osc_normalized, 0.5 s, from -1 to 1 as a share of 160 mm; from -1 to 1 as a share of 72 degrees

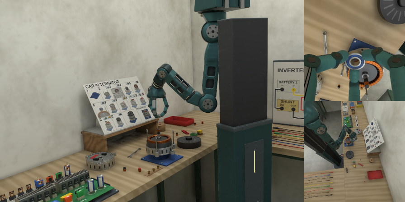R 296 204 199, 1 -1 -100, -97 -23 -1, 26, tips 0 -20 151, 19 11 152, -19 11 151. Base. Camera -1051 967 552, 86 -47 -18, -49 -87 -6

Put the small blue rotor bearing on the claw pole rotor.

[-0.565, 0.310, -0.113, -0.001, 0.001, 0.122, 0.57, 0.000, 0.000, 0.000, 0.000, 0.000, 0.000, 0.000, 0.000, 0.000, 0.000, 0.000, 0.000]
